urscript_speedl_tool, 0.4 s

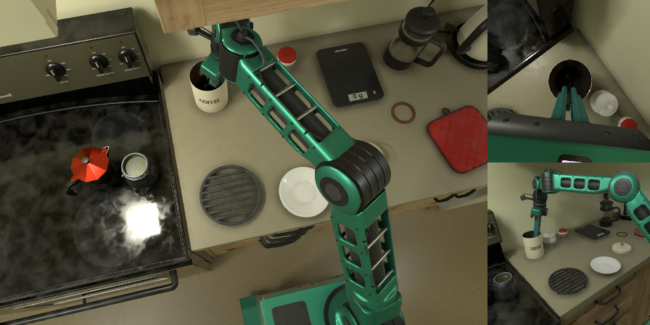R -79 892 550, -19 97 13, 54 -1 84, 10. Camera 1023, 0 95 32, 100 0 0

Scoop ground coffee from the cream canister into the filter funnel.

speedl(in_tool([-0.026, 0.002, -0.053, 0.00, 0.34, 0.00]), a=5)
rq_move(255)
